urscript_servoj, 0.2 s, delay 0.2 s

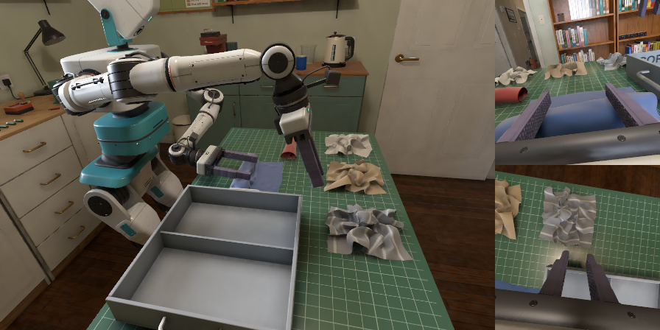R joints 105 30 -107 35 -77 76 8, 707 -380 179, 34 -2 -94, -6 -100 0, 32. L joints 64 -13 -113 84 -15 -99 -70, 513 -136 50, 99 -6 -12, -6 -100 0, 100. Torso joints 296. Base. Camera 655 -904 508, -17 85 -50, 98 17 -5
servoj([1.8394, 0.5184, -1.8754, 0.6146, -1.3442, 1.3203, 0.1362]) # right
rq_move(191) # right
servoj([1.1127, -0.2186, -1.9745, 1.4580, -0.2546, -1.7316, -1.2260]) # left
rq_move(55) # left
set_torso([0.296])
set_base([0.000, 0.000, 0.0000])

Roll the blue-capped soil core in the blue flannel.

servoj([1.8382, 0.5160, -1.8749, 0.6090, -1.3434, 1.3210, 0.1332]) # right
servoj([1.1098, -0.2178, -1.9750, 1.4485, -0.2510, -1.7189, -1.2230]) # left
